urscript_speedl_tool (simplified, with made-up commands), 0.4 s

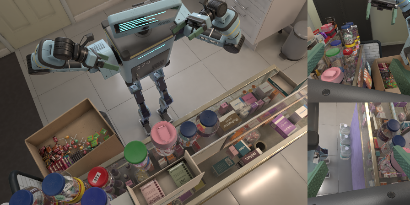R -257 845 638, 70 69 16, 53 -37 -76, 110. L 64 822 761, -78 7 -62, -54 41 73, 110. Camera 1315, -7 89 46, 100 8 0

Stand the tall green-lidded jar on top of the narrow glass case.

right: speedl(in_tool([-0.190, 0.037, 0.010, -0.44, 0.12, 0.51]), a=5)
right: rq_move(0)
left: speedl(in_tool([0.000, 0.000, 0.000, 0.00, 0.00, 0.00]), a=5)
left: rq_move(0)
